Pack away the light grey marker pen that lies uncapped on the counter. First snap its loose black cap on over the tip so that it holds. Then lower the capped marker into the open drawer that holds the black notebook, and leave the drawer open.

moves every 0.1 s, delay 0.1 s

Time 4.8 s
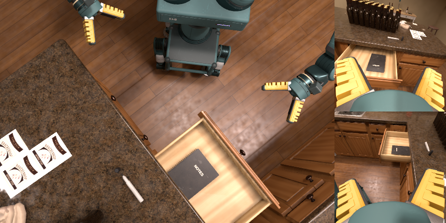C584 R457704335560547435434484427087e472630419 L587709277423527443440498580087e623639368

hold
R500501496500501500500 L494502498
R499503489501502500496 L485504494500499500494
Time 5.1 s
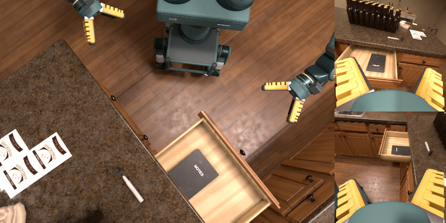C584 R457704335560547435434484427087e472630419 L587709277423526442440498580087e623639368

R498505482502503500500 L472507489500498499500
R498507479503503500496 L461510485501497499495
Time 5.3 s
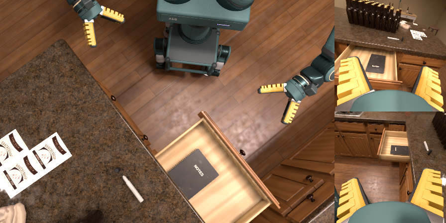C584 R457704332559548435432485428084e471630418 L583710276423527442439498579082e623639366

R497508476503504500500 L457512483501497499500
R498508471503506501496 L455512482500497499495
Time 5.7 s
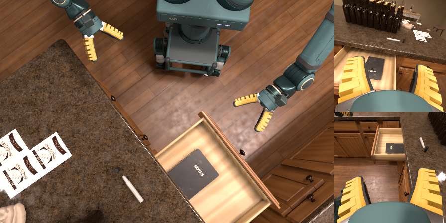C584 R456708320554551433428487432077e466632412 L564715268426528439436498577074e619642357

R497509469503506500500 L456512483501496499500
R497509469503506501496 L455512482500496499495
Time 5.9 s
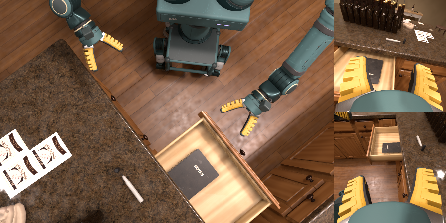C584 R455710313551553432425489435074e462633407 L554718265427529438434498575070e616644351

R497509468504506501500 L454512482500497499500
R497509468504506501496 L455511482500497499495
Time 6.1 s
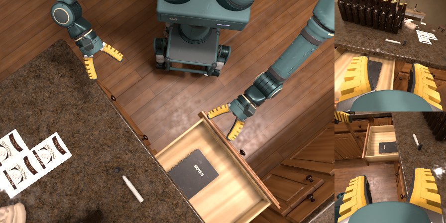C584 R455712306548555432422491438071e459634403 L544721261429530436432498574066e611646345

R497509468503506501500 L455511483501496499500
R497509469503506500495 L455512483501496499494
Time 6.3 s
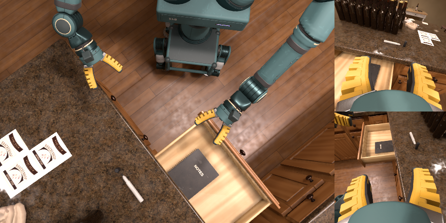C584 R454714299545557431420492441068e457636398 L534723257431531435431498572062e604649340

R497509468503506500500 L454512482500497499500
R496510468503506501496 L455512481500497499495
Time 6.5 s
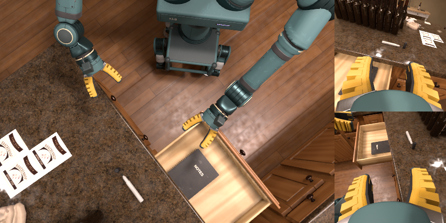C584 R453716292542559431417494444064e455638393 L524726253433532433429498571058e596652335

R497509469503506501500 L456512482500496499500
R497509469503506500495 L455511482500496499495
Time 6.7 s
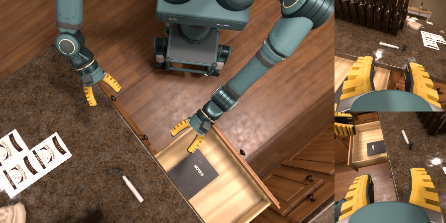C584 R453718285539561431415494448061e453640387 L514729249434532432428498569054e588655331

R497509469503506500500 L455511482500497499500
R497509469504506501495 L456512482500497499496e448518496
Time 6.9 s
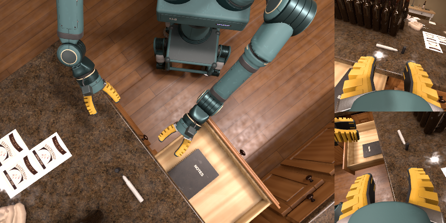C584 R452721278536563431413496451058e452643382 L504731246436533431426499567051e578659329

R498509469504506501500 L456514482500496499500e439520502
R497509470503506501496 L457514483500496499500e440524506
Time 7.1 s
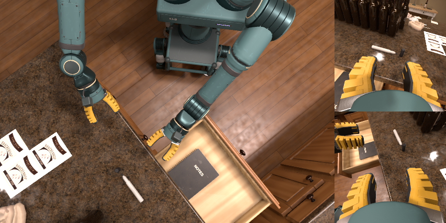C584 R451722271532565431411497455054e452645376 L494734242438534429425499566048e567663327

R497509471503506501500 L457516483500497499500e442530507
R498508472503505500496 L458518483500497500500e445536508
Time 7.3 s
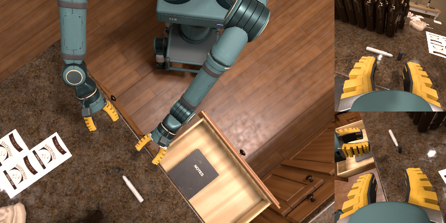C584 R451725264529567432409498459051e453648370 L484738238440535428423499564048e554668328

R498507474502504500500 L459519484500497500500e450541508
R498507478502504501497 L461518485500497499500e458545507
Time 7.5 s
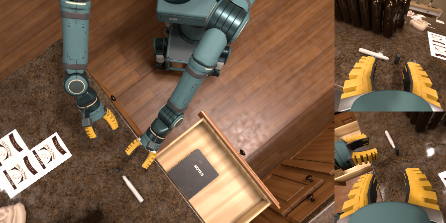C584 R450726258527568432407499462049e454650364 L475742234441535427422499563048e543676330

R499505482502504501500 L468514487500497499500e470541505
R500504485501503500500 L477511491e480534503
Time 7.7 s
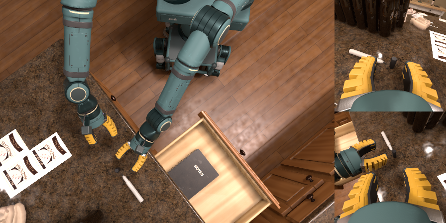C584 R450728253524570433406499465047e456653359 L467747231443536426421500561048e534686331

R499502490501502500500 L485506495e488522502
R499502496 L493502498499499500500e494510501
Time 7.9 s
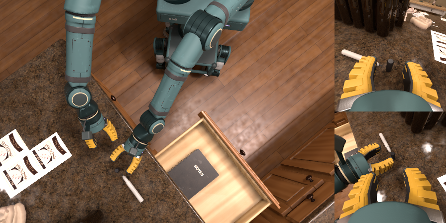C584 R450729250523570433406499467047e458655356 L462749230444537426420500560048e529693332

hold
hold
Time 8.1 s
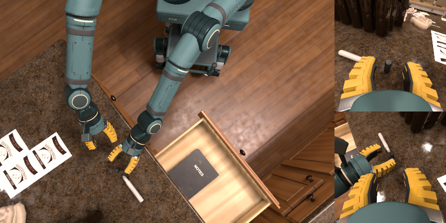C584 R449729250523571433406499467047e458655355 L461749230444536425420500560048e528696332

hold
hold
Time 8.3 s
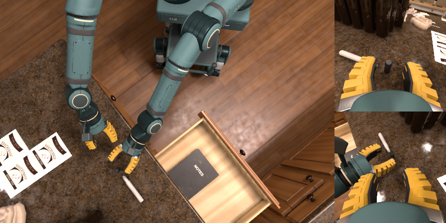C584 R449729250523571433406499467047e458655355 L461749230444536425420500560048e528696332

L498506495500500500492
L495511491500500500487
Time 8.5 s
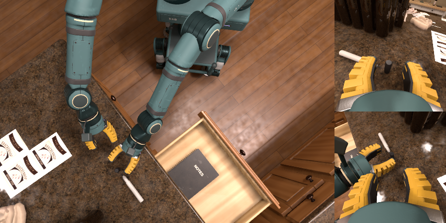C584 R449729250523571433406499467047e458655355 L461749229444536425420500560048e528696332

L493515489e501530492
L492513489500500500494e503533492
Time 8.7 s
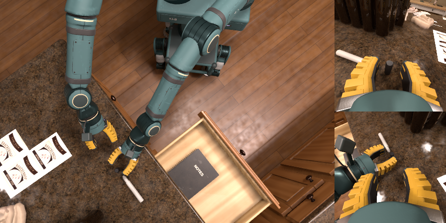C584 R449729250523571433406499467047e458655355 L460752227444536425420500560037e529701330

L492512492
L496509493
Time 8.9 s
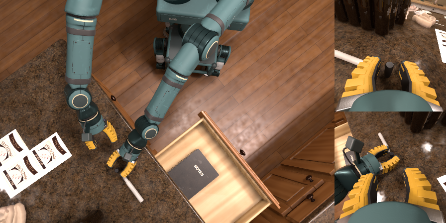C584 R449729250523571433406499467047e458655355 L458755225444536425420500560036e529708328

L498506495
L499503496
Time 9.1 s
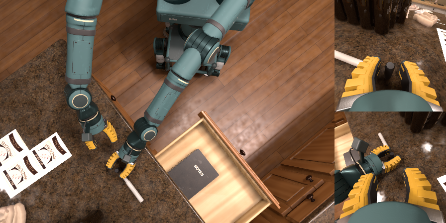C584 R449729250523571433406499467047e458655355 L457757223445536425420500560036e531714326

hold
L500500499
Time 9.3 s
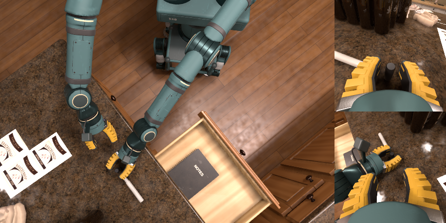C584 R449729250523571433406499467047e458655355 L457757223445536425420500560036e532718325

hold
L500500500500500500464
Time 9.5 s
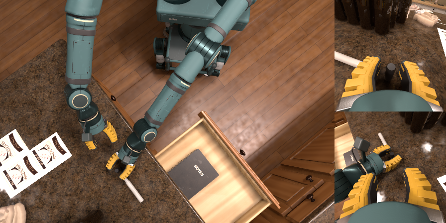C584 R449729250523571433406499467047e458655355 L457757223444536425420500560036e533718325

hold
hold
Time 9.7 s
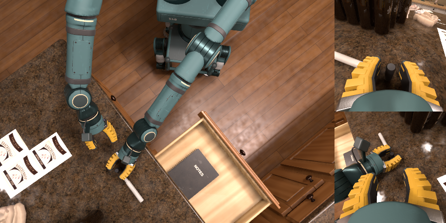C584 R449729250523571433406499467047e458655355 L457757223444536425420500560036e533718325

hold
hold
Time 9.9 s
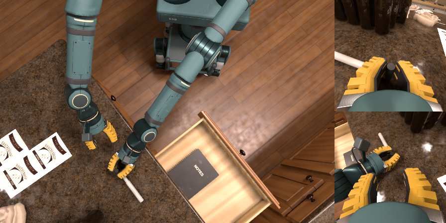C584 R449729250523571433406499467047e458655355 L457757223444536425420500560015e533718325

hold
hold
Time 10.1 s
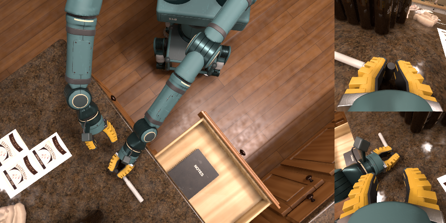C584 R449729250523571433406499467047e458655355 L457757223444536425420500560013e533718325

hold
L501494505
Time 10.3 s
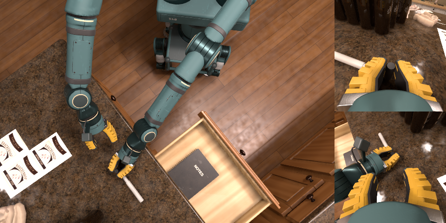C584 R449729250523571433406499467047e458655355 L457757223444536425420500560013e533718325

L504486509499501500500
L510477514497502499500
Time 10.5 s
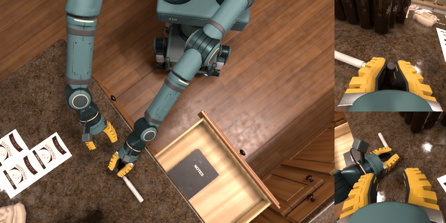C584 R449729250523571433406499467047e458655355 L457755224444536425420500560013e531715326

L516476520496503498500
L519479525493505496500
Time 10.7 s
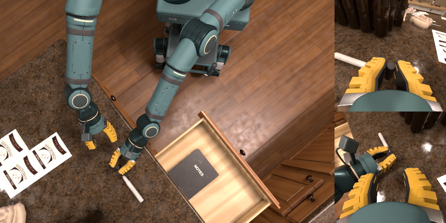C584 R449729250523571433406499467047e458655355 L460750228443534426421503562013e527704330

R501500499 L521484529490507494500
R504503492 L522488531488508494500
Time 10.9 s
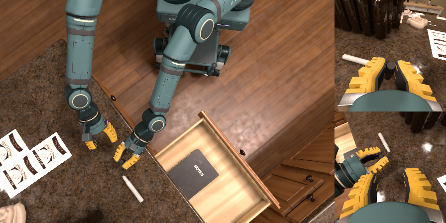C584 R449729250523571433406499467047e458655355 L465746233441532426424509565013e524694337

R508507482500501500500 L523490532487509494500
R514512471501502500500 L523492532487510493500
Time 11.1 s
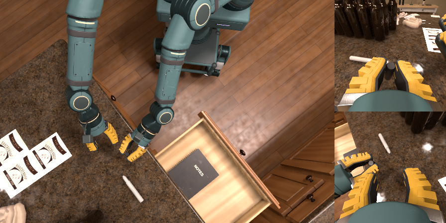C584 R451730248523571433406499467047e459656354 L470743240437527427429519568013e520687344

R517514464 L522493532487510493500
R519516460501502500500 L521492533487510493500
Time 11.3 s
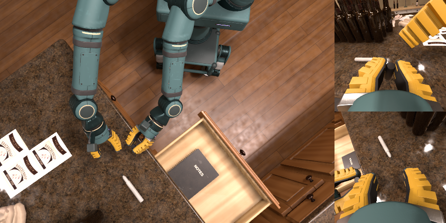C584 R454732241522571434405500468047e461660348 L475741247434524429435529570013e518683349

R519516460 L521492533487510493500e492490520
R519518461500502501500 L521493533487510493500e492493519
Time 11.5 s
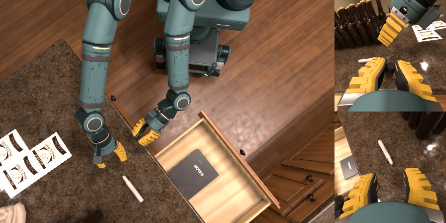C584 R458736232521572434405500469047e465666341 L480739254430520432442539571013e517679354

R516519464500502501500 L520494532487510494500e494494516
R515521468501502500500 L519494531488510494500e496495513
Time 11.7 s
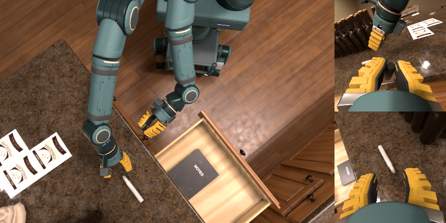C584 R462740223520572434404500470047e470673334 L485737262426517435449549571013e515677359

R513523471 L518494529489509494500e497496512
R510520478 L514496523491507495500e498498508
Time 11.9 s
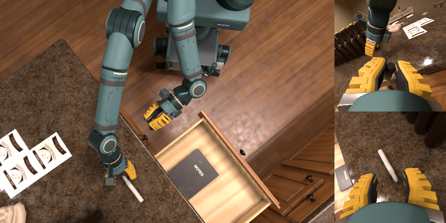C584 R465745217519573435404500472047e474682328 L490735268423515438456557569013e514676362

R507515485 L509498516493506496500e498499505
R503507493499501500500 L504499508e499500501
